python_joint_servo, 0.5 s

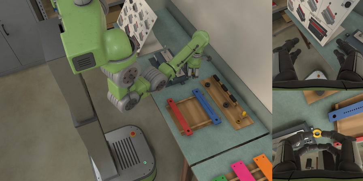R joints -19 -5 73 38 124 150 -113, 481 -36 957, -13 4 -99, -30 -95 0, 17, tips 18 -17 130, 18 16 130, -18 7 126, -18 -7 127. L joints -44 -60 14 141 88 118 -41, 253 306 955, 50 61 -62, 77 -64 0, 101, tips 18 59 146, 18 -58 147, -18 -58 146, -18 59 147. Torso joints 760. Base. Camera -43 -822 1999, 16 60 -78, 93 -36 -8
right.servo_j([-0.335, -0.079, 1.277, 0.672, 2.156, 2.610, -1.972])
right.gripper.move(0.017)
right.move_thumb(0.018, -0.017, 0.130)
right.move_index(0.018, 0.016, 0.130)
right.move_middle(-0.018, 0.007, 0.126)
right.move_ring(-0.018, -0.007, 0.127)
left.servo_j([-0.765, -1.054, 0.240, 2.467, 1.531, 2.066, -0.722])
left.gripper.move(0.101)
left.move_thumb(0.018, 0.059, 0.146)
left.move_index(0.018, -0.058, 0.147)
left.move_middle(-0.018, -0.058, 0.146)
left.move_ring(-0.018, 0.059, 0.147)
torso.move(0.760)
base.move(0.000, 0.000, 0.000)

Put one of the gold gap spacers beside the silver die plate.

right.servo_j([-0.517, -0.050, 1.256, 0.676, 2.194, 2.598, -1.770])
right.gripper.move(0.002)
right.move_thumb(0.018, -0.012, 0.128)
right.move_index(0.018, 0.008, 0.127)
right.move_middle(-0.018, 0.008, 0.127)
right.move_ring(-0.018, -0.008, 0.127)
left.servo_j([-0.769, -1.047, 0.230, 2.474, 1.526, 2.073, -0.727])
left.move_thumb(0.018, 0.058, 0.146)
left.move_index(0.018, -0.058, 0.146)
